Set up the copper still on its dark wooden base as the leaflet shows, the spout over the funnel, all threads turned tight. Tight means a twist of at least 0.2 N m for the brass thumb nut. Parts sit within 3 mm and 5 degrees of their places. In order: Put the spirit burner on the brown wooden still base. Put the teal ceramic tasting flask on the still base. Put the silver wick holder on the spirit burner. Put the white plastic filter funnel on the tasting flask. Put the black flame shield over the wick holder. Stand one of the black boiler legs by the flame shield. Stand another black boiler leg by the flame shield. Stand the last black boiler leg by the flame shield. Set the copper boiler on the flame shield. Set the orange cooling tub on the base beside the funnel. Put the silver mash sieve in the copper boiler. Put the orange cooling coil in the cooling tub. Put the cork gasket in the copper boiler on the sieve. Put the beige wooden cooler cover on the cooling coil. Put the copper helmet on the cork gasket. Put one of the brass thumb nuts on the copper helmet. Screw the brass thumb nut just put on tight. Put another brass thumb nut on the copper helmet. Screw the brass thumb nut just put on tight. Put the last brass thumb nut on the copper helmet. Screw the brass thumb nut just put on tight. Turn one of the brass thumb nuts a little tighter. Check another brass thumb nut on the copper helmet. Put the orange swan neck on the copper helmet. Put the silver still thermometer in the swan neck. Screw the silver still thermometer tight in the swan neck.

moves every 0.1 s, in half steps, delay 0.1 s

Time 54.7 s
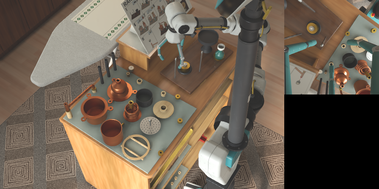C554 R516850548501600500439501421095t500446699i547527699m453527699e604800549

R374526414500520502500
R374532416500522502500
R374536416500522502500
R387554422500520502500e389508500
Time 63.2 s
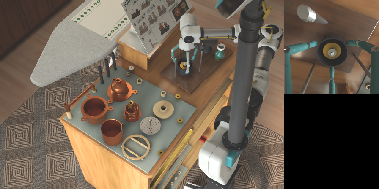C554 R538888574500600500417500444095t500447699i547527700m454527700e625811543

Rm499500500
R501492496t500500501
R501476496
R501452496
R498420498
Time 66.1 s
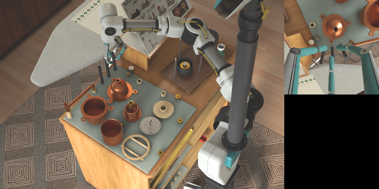C554 R442849556497600502400497494030t500479699i518510700m481510700e530793534

R416548504504514503500
R453556502
R479548503
R496530501
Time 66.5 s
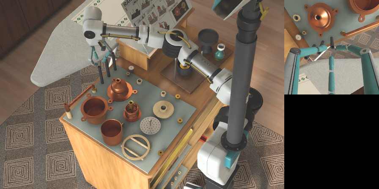C554 R428856557496600503400496501030t500479699i518510700m481510700e518797524

R500514498
hold
R503500496500500500500
hold
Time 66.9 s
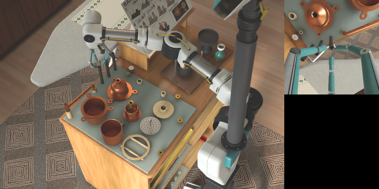C554 R428859558496600504400496501030t500479699i518510700m481510700e518798525

hold
hold
R501512494
R503528494e500512502
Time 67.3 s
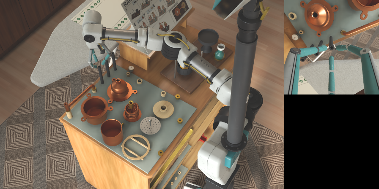C554 R428860558496600503400496501030t500479699i518510700m481510700e518798525

R503544494
R503550494
R503550494
R503548494
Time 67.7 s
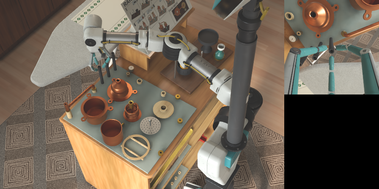C554 R428867557496600503400496501030t500479699i518510700m481510700e519801526

R503546494
R503544494
R501544496
R501544496
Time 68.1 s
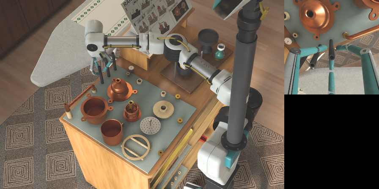C554 R428875557496600503400496501030t500479699i518510700m481510700e520805527

R501540496
R503534496
R503524496
hold
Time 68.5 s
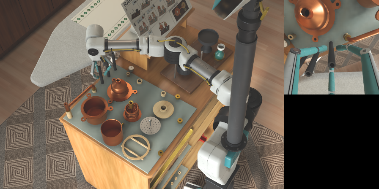C554 R428881557496600503400496501030t500479699i518510700m481510700e520809528

hold
Rt500502500i497498500m503499500
Rt500505500i495497500m505498500
Rm505497500
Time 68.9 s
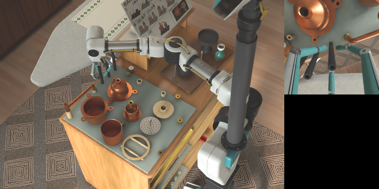C554 R428882557496600503400496501024t500481699i516509700m484510700e520809528

Rt500505500i495497500m505497500
Rt500501500i498499499m502499499
Rt500505498i493496497m507496497
Rt500502500i499500500m501499500
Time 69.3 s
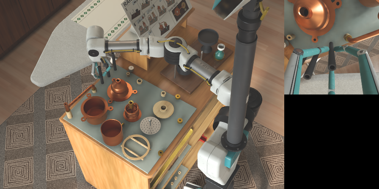C554 R428882557496600503400496501014t500486699i511506699m488507699e520809528

Rt500503499i496498499m504498499
Rt500506498i491495497m509495497
Rt500511496i485491494m516491494
Rm515491494
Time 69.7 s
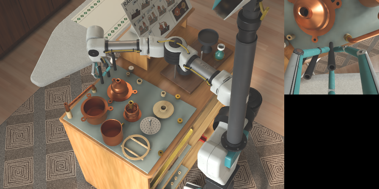C554 R428882557496600503400496501011t500488698i510505699m490506699e520809528

Ri486493494
Rt500509497
Ri487494495m514492494
hold
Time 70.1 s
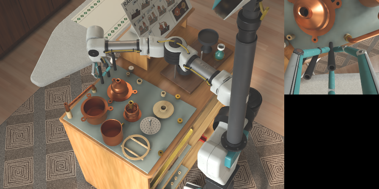C554 R428882557496600503400496501010t500488698i509504698m490506699e520809528

R503494496
R503482496
R503468496e493482495
R501456496
R501448496i486495495
R501438496
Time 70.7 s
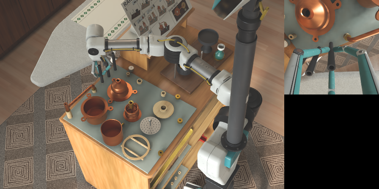C554 R428877557496600503400496501010t500488698i509504698m490506699e520806528

R507426497
R537418498
R571416500500502500500
R609424504500504500500e613464576
